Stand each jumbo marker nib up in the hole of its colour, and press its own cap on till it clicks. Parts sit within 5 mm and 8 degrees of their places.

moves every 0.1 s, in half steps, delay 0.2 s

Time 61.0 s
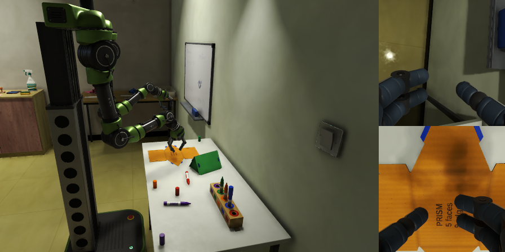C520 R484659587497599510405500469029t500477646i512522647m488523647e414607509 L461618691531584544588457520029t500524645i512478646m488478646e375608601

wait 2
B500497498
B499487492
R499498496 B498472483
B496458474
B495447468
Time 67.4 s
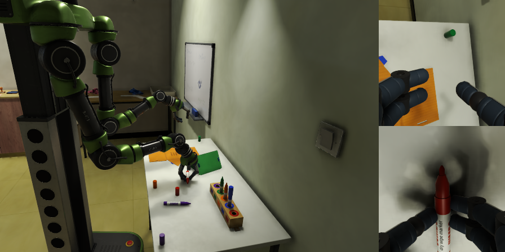C520 R502665518496599513400497493010t500488644i512516646m488514647e418605458 L494618619540584536590457500029t500524645i512478646m488478646e390608550

R524354447534538545500
R528344439538542551500
R528340435540544553500
R528342433542546555500
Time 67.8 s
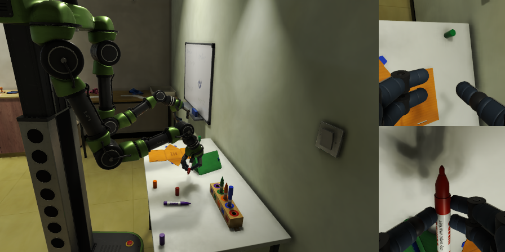C520 R506644512479593532404475510010t500488644i512516646m488514647e425604457 L493618619540584536590457500029t500524645i512478646m488478646e390608550

R528348429544548557500
R529366425544552559500
R529388423546554558500
R527414425546556560500
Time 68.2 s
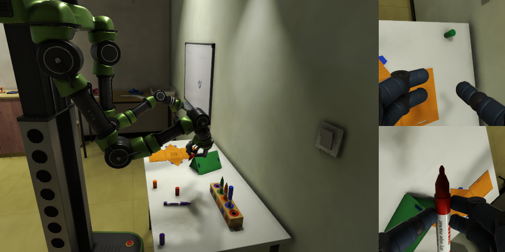C520 R510620502466573559420444524010t500488644i512516646m488514647e436600453 L493618619540584536590457500029t500524645i512478646m488478646e390608550

R527434425544558559500
R526450427544558559500
R526464429542558559500
R524476429542558561500
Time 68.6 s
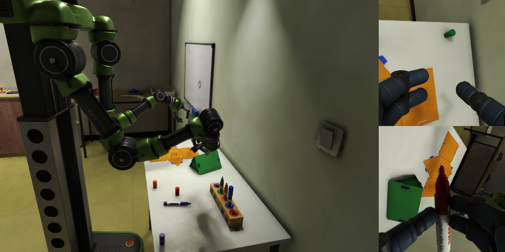C520 R515607491470544584452417527010t500488644i512516646m488514647e442598445 L493618619540584536590457500029t500524645i512478646m488478646e390608550

R524484431542558561500
R522492431540558561500
R522498433540558561500i500485494m500482492
R522502433540558563500
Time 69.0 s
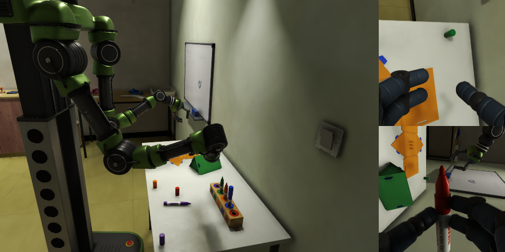C520 R519604481490516598489402515010t500488644i512516646m488514647e440599438 L493618619540584536590457500029t500524645i512478646m488478646e390608550

R520506433540558563500
R520512435538558563500
R520518435538556565500
R522526435540556565500
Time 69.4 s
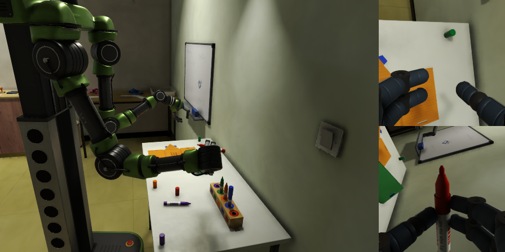C520 R524604470520496598525403491010t500488644i512516646m488514647e434601435 L493618619540584536590457500029t500524645i512478646m488478646e390608550

R522534435540554565500
R522544435542554565500t500515494
R522556435542554565500
R522570435544554565500
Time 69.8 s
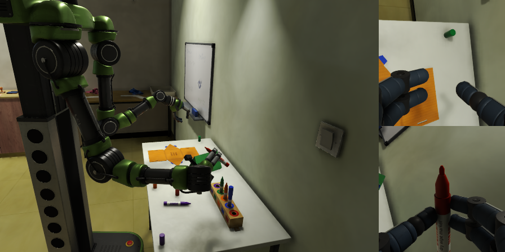C520 R528609460551489585549422460010t500487644i512516646m488514647e427603433 L493618619540584536590457500029t500524645i512478646m488478646e390608550

R524582435544554563500
R524594435544554563500
R526602435546554562500
R532598443544552559500
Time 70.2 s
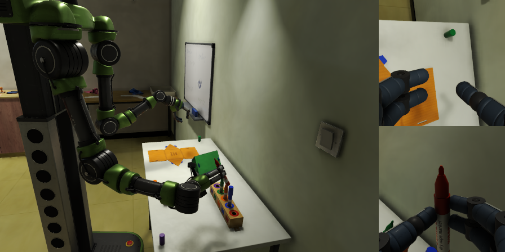C520 R533621449577493564554455430010t500487645i512515646m488513647e421605434 L493618619540584536590457500029t500524645i512478646m488478646e390608550

R545586456542548553500
R555562478533538541500
R560536498523528529500
R550516508513516518500
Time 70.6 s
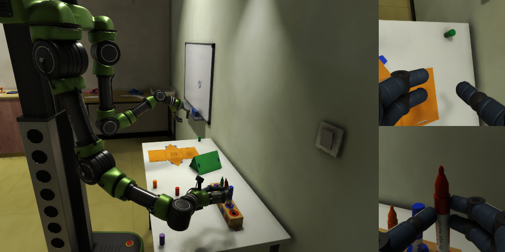C520 R539634441590505543543485411010t500487645i512515646m488513647e420605434 L493618619540584536590457500029t500524645i512478646m488478646e390608550

R530504509
hold
hold
hold
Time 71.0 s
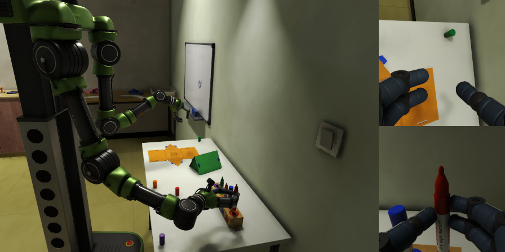C520 R547638441593512535536497407010t500487645i512515646m488513647e424604434 L494618619540584536590457500029t500524645i512478646m488478646e390608550

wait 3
R498498502
hold
R498498502
hold
hold
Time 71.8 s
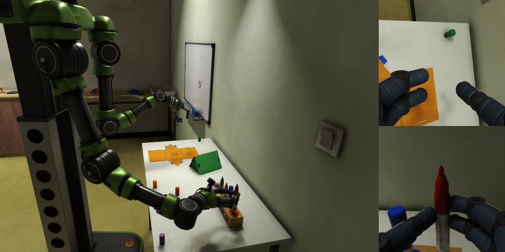C520 R547638442593512535536496407010t500487645i512515646m488513647e424604434 L493618619540584536590457500029t500524645i512478646m488478646e390608550

R500510506496502500500
R502522510494502502500
R502532510494500502500
R500534506
R498540502498500500500
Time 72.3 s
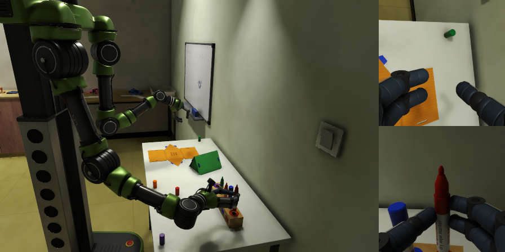C520 R547641443593513534535495407010t500487645i512515646m488513647e424604434 L493618619540584536590457500029t500524645i512478646m488478646e390608550

R498548500
R498554500
R498556500
R498540500
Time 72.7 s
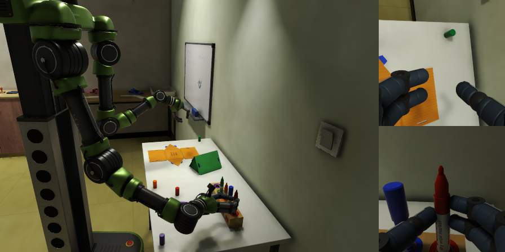C520 R547648443593513534535494407010t500487645i512515646m488513647e428603433 L493618619540584536590457500029t500524645i512478646m488478646e390608550

R498522500
R498508500
hold
hold
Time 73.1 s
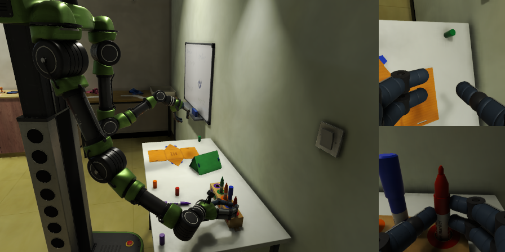C520 R547653443593513534535494407010t500487645i512515646m488513647e431602432 L494618619540584536590457500029t500524645i512478646m488478646e390608550

hold
Rt500508497i500492497m500491496
Rt500499500i500499500m500499500
Rt500498500i500502500m500501500
Rt500498500i500503500m500503500
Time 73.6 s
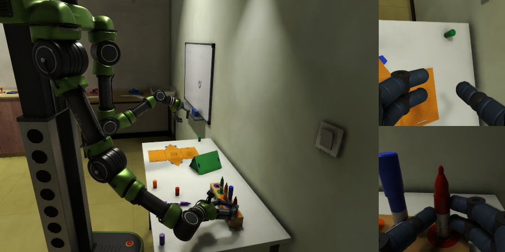C520 R547653443593513534535494407011t500486645i512515646m488513647e431602432 L493618619540584536590457500029t500524645i512478646m488478646e390608550

Rt500497500i500504500m500504500
Rt500493500i500507500m500509500
Rt500493500i500505500m500507499
Ri500502500
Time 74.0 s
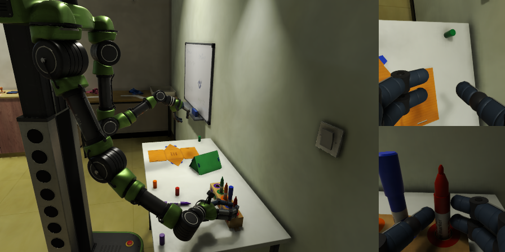C520 R547654443593514534535494407020t500482645i512520646m488518647e431602432 L493618619540584536590457500029t500524645i512478646m488478646e390608550

hold
Rm500501500
R490492496500500502500i500500501
R474484493498500506500i500501500
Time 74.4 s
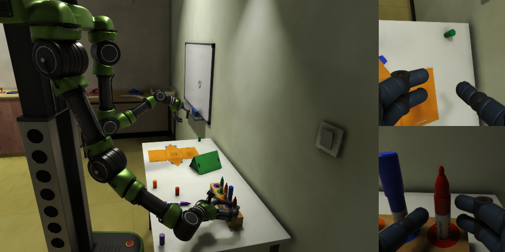C520 R547653443593514534535494407028t500477645i512522646m488523646e431602432 L493618619540584536590457500029t500524645i512478646m488478646e390608550

R450478498497504520500
R424478513493508540500
R407482533490512560500
R402488547487516575500
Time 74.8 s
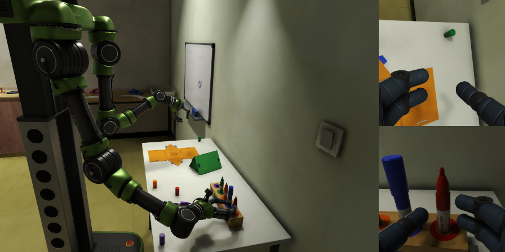C520 R543652443592520533535495406029t500477645i512523646m488523646e426604433 L494618619540584536590457500029t500524645i512478646m488478646e390608550

R404492553485518583500
R410496555485520587500
R412498555485520589500
R414500555487522590500
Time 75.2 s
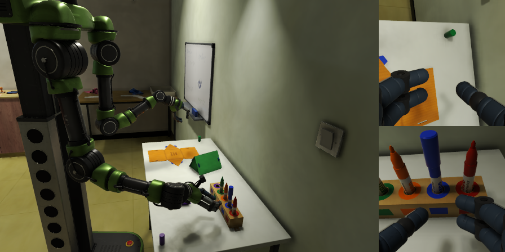C520 R526651451576561522527501404029t500477645i512523646m488523646e405608442 L493618619540584536590457500029t500524645i512478646m488478646e390608550

R412502555487522590500
R412504557485520591500
R412506557485520591500
R414510557485518589500
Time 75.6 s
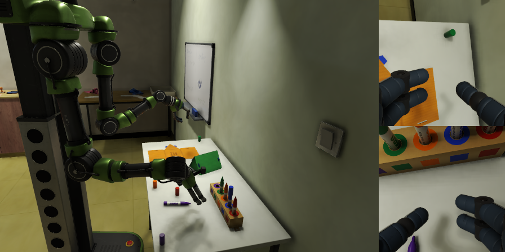C520 R512653460539591510515504401029t500477645i512523646m488523646e406608443 L493618619540584536590457500029t500524645i512478646m488478646e390608550

R426520549489516576500
R447532534492512556500
R469534519495508536500
R484524509
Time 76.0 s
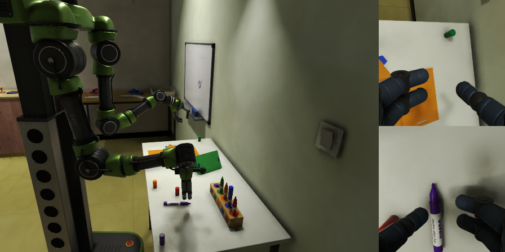C520 R499656467498600501504501400029t500477645i512523646m488523646e415607444 L494618619540584536590457500029t500524645i512478646m488478646e390608550

hold
hold
hold
hold
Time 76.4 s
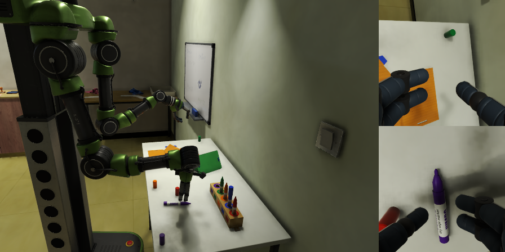C520 R497659469490599500503500400029t500477645i512523646m488523646e417606445 L493618619540584536590457500029t500524645i512478646m488478646e390608550

R490512502
R482524503
R478536503
R482542503
R490542502
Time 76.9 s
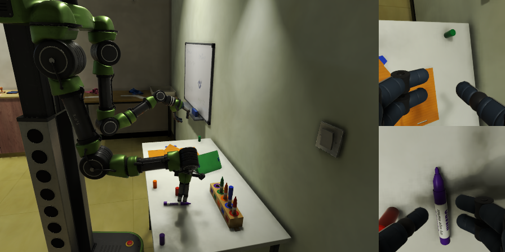C520 R495662469490599500503500400029t500477645i512523646m488523646e415607445 L493618619540584536590457500029t500524645i512478646m488478646e390608550

R494538500
R496526500
hold
hold
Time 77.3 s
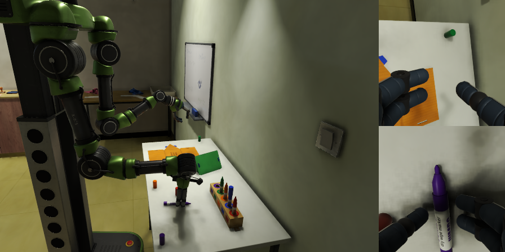C520 R494668469490599500503500400029t500477645i512523646m488523646e414607445 L493618619540584536590457500029t500524645i512478646m488478646e390608550

R498502500
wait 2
Rt500504501i500496501m500496501
hold
Rt500504500m500495500
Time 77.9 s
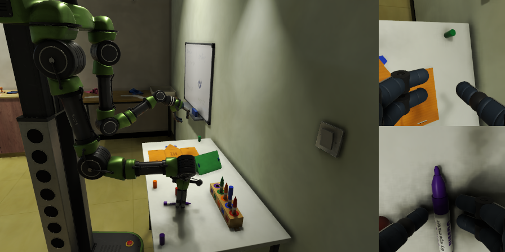C520 R494669469490599500502500400028t500477645i512523646m488522646e414607445 L493618619540584536590457500029t500524645i512478646m488478646e390608550

Rt500506500i500495500m500494500
Rt500506500i500494500m500494500
Rt500505500m500494500
Rt500506500i500495500m500494500
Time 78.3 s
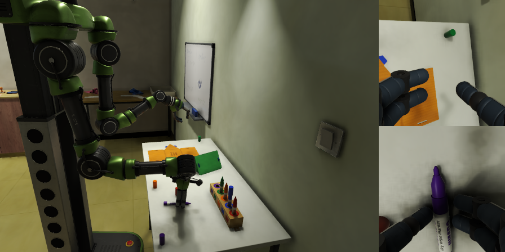C520 R494669469490600500502500400017t500484646i512520647m488516647e414607445 L493618619540584536590457500029t500524645i512478646m488478646e390608550

Rt500500499i500495500m500499499
Ri500495500
Rt500505498i500498499m500494498
Rt500514495i500493497m500489496
